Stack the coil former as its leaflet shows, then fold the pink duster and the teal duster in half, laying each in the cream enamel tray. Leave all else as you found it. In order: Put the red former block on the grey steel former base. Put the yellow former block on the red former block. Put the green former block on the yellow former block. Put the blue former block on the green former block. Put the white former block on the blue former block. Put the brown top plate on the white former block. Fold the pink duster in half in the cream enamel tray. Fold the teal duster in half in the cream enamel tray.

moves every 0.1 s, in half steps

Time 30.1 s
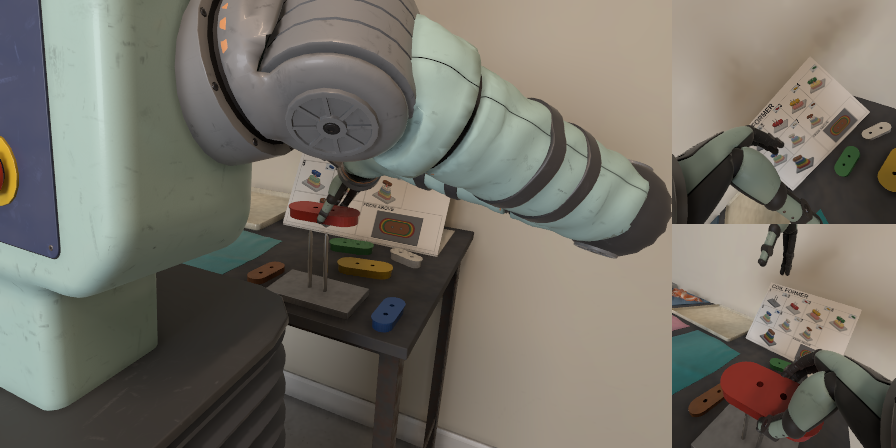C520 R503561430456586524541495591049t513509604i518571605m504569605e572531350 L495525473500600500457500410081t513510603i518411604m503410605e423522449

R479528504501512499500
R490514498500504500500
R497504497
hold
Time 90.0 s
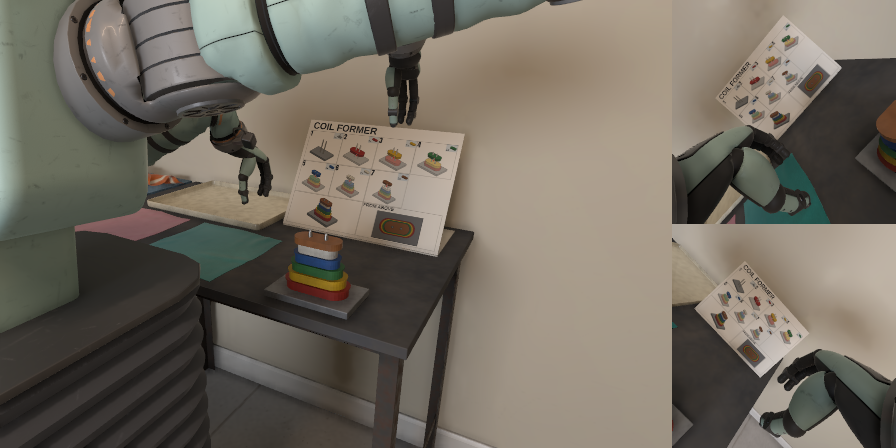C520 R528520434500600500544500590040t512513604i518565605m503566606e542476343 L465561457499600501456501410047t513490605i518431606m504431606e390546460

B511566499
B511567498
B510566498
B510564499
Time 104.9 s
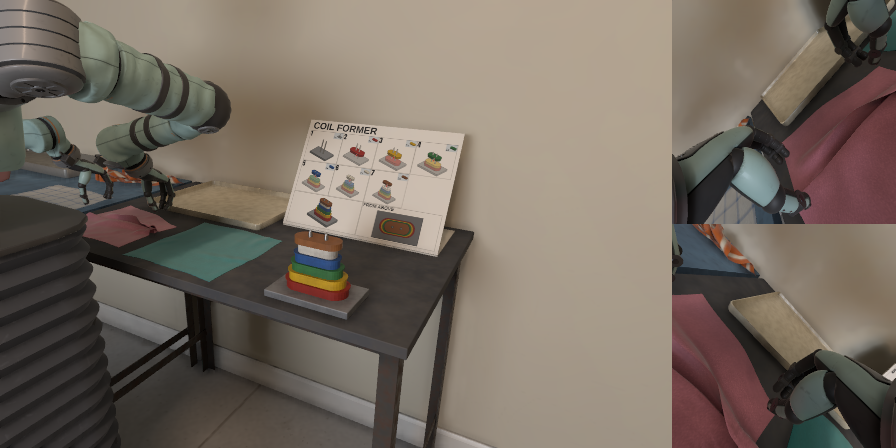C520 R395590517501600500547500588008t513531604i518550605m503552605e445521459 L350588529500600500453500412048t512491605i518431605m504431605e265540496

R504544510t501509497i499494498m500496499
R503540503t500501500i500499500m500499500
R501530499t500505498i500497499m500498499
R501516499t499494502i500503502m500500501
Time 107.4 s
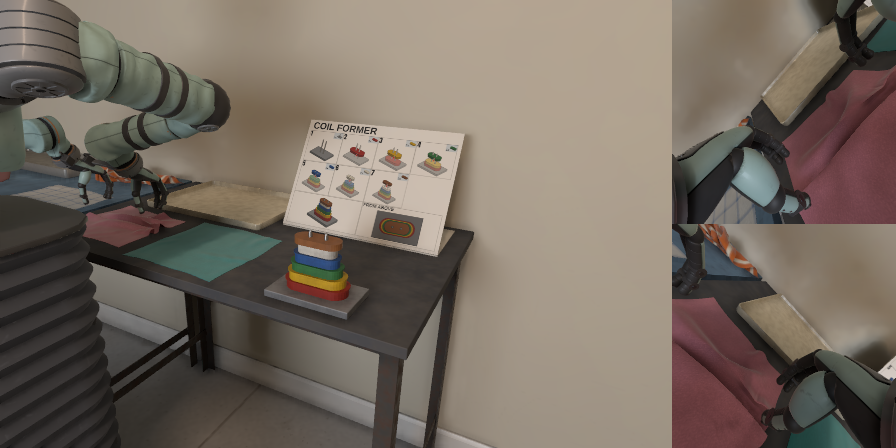C520 R391587511500600501547499588035t512516605i518563606m503563606e445520460 L350588529500600500453500412048t512491605i518431605m504431605e265541496

hold
hold
hold
R505498509t500507500i500494500m500494500
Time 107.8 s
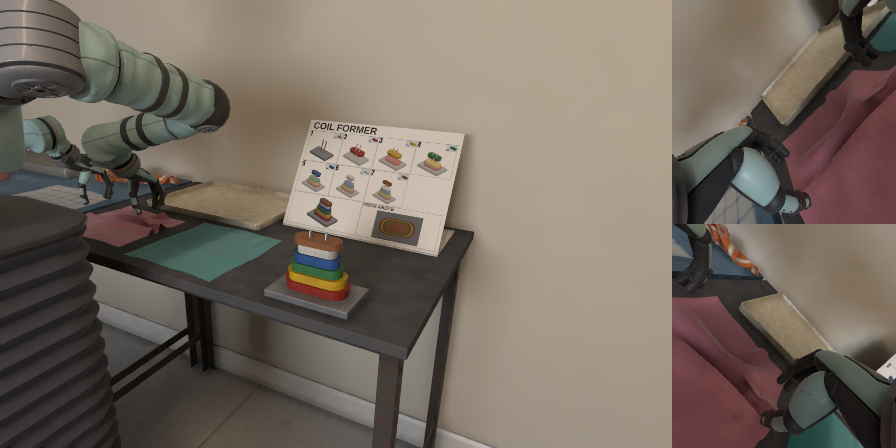C520 R391588510500600500547500588036t512515605i518564606m503564606e445520460 L350588529500600500453500412048t512491605i518431605m504431605e265541496

R512502522t500510500i500491500m500492500
R517510536t500513500i500486500m500487500
R520518542t500503499i500496499m500498499
R517530536500500500500t501511497i499492497m500496498
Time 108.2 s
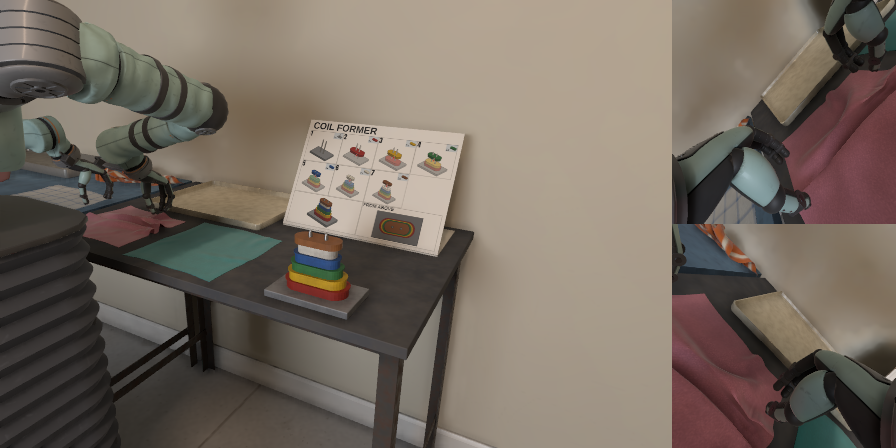C520 R394591518500600500548500588016t513526604i518553605m503554605e444522460 L350588529500600500453500412048t512491605i518431605m504431605e265541496

R513538526t500503500i500496500m500496500
R508534514t501505499i500495499m500497500
R503528503t501510497i500492498m500495499e487514501
R500520497t500500501i500500501m500498500
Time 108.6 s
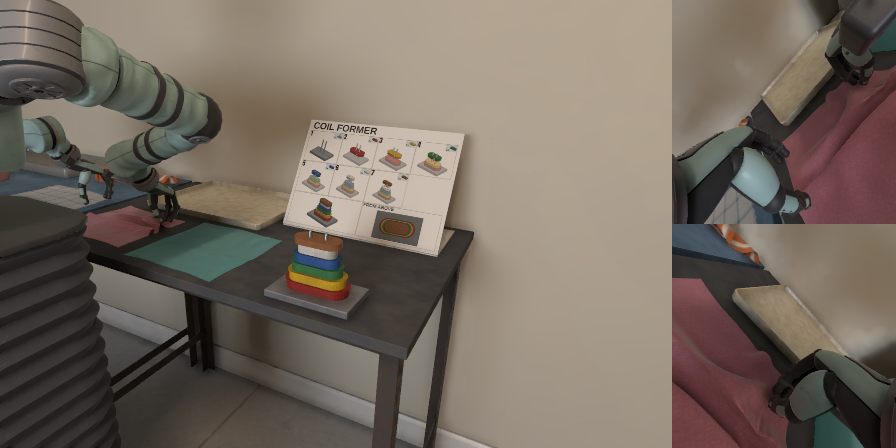C520 R396599521500600499547500588001t514534602i518545604m503550604e441526460 L350588529500600500453500412048t512491605i518431605m504431605e265541496

R501508499t500503500i500498500m500498500
Rt499495502i500504501m500500501
R500500497i500504501m500500501
Rt499495501i500504501
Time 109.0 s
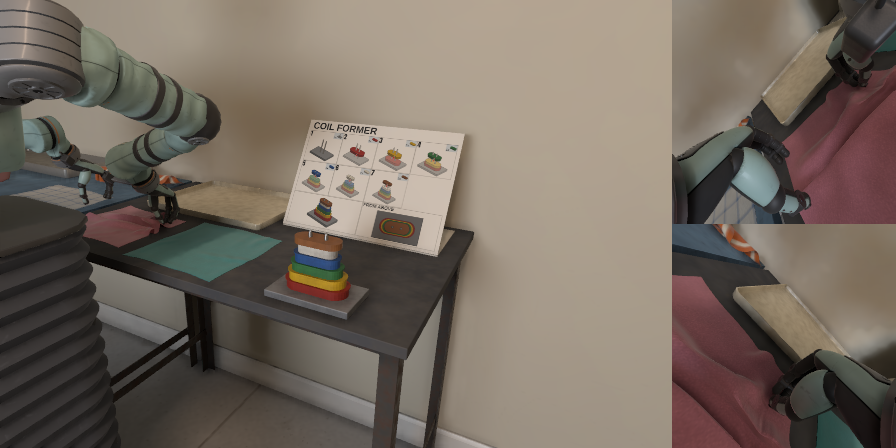C520 R396600522500600500547500588003t513532604i518547605m503548605e440526460 L350588529500600500453500412048t512491605i518431605m504431605e265541496

Rt499495501i500504501m500501501
R501500499t499495501
R504500504t499495501i500504501
R510500513t499495501
R514500520m500502501
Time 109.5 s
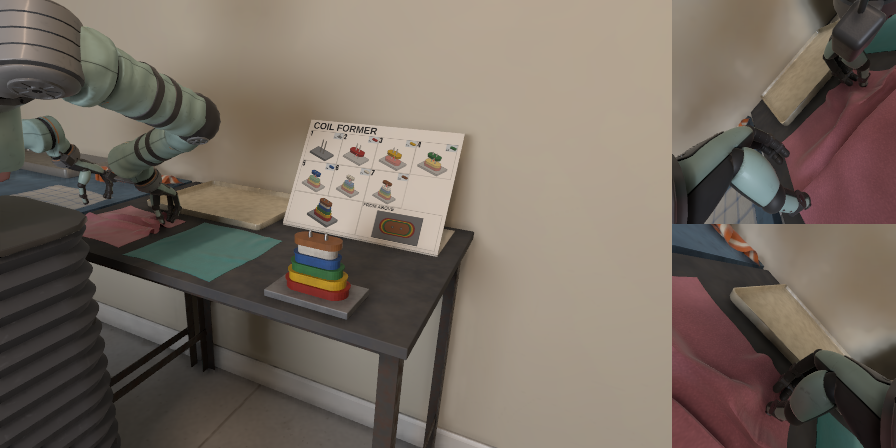C520 R397600524500600500547500588013t512524605i517550605m503549605e440526460 L349588529500600500453501412048t512491605i518431605m504431605e265541496

R518502525i501502501
R519502529t500505500m500501500
R519500529t501509499
R515486522t501512499i500501501
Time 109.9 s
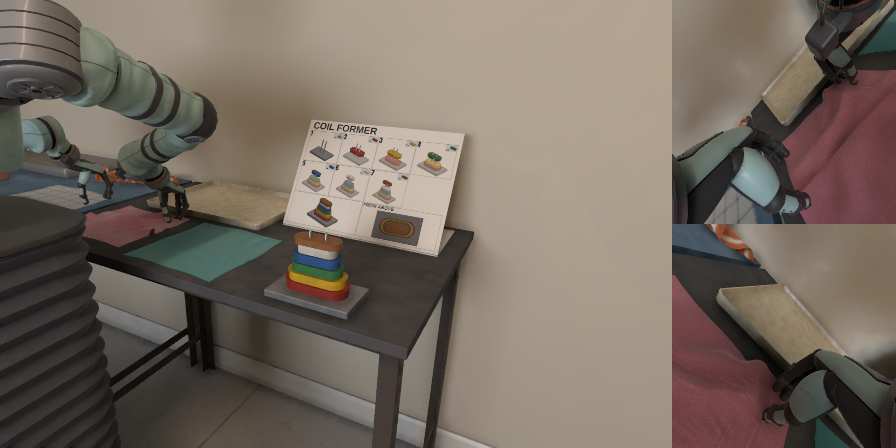C520 R400599529500600499547501588015t512522606i518551606m503550605e439526461 L350588529500600500453500412048t512491605i518431605m504431605e265541496

R508468509t501510498i500503501m500503500
R492448480t500497499i499507500m500508500e520468503
R477440450t500499499i500500499m500501500e524464502
R466456430501500499500t500493500i500504499m500504500e520480498
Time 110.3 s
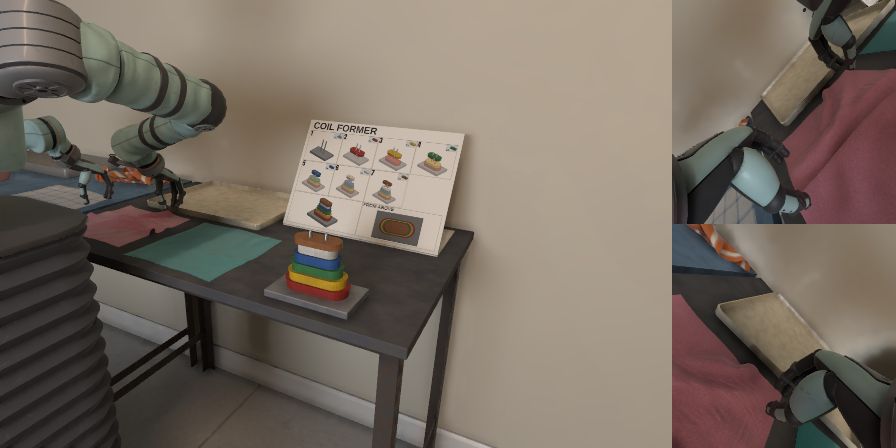C520 R397589524500600500547500588016t512526604i518554606m503554605e443520461 L350588529500600500453500412048t512491605i518431605m504431605e265541496

R461478421t500490500i500507499m500508500e509496497
R464494427t500485500i500514500m500513500e501504499
R470498440m500512500
R483498464i500507500m500507500
